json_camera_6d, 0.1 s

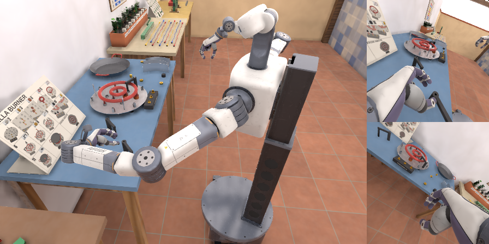R 155 -411 1466, 0 78 63, -99 -8 10, 34, tips 15 22 124, 24 71 125, 6 71 125, -10 40 66, -22 40 60. L -308 78 1055, 75 20 64, 45 56 -70, 36, tips 15 -21 124, 24 -72 126, 6 -72 125, -10 -40 66, -21 -39 60. Base. Camera 819, -1 -78 -63
{"right": {"position": [0.155, -0.411, 1.466], "rotation": [-0.126, 0.622, -0.773, -0.992, -0.077, 0.101], "gripper": 0.034, "thumb": [0.015, 0.022, 0.124], "index": [0.024, 0.071, 0.125], "middle": [0.006, 0.071, 0.125], "ring": [-0.010, 0.040, 0.066], "little": [-0.022, 0.040, 0.060]}, "left": {"position": [-0.308, 0.078, 1.055], "rotation": [0.493, -0.807, -0.326, 0.448, 0.557, -0.700], "gripper": 0.036, "thumb": [0.015, -0.021, 0.124], "index": [0.024, -0.072, 0.126], "middle": [0.006, -0.072, 0.125], "ring": [-0.010, -0.040, 0.066], "little": [-0.021, -0.039, 0.060]}, "base": [0.000, 0.000, 0.000]}

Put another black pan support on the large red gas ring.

{"right": {"position": [0.155, -0.411, 1.467], "rotation": [-0.126, 0.622, -0.773, -0.992, -0.076, 0.101], "gripper": 0.034, "thumb": [0.015, 0.022, 0.124], "index": [0.024, 0.072, 0.125], "middle": [0.006, 0.072, 0.125], "ring": [-0.010, 0.040, 0.066], "little": [-0.022, 0.040, 0.059]}, "left": {"position": [-0.313, 0.060, 1.056], "rotation": [0.579, -0.755, -0.306, 0.369, 0.578, -0.728], "gripper": 0.036, "thumb": [0.015, -0.021, 0.124], "index": [0.024, -0.072, 0.126], "middle": [0.006, -0.072, 0.125], "ring": [-0.010, -0.040, 0.066], "little": [-0.021, -0.040, 0.059]}, "base": [0.000, 0.000, 0.000]}
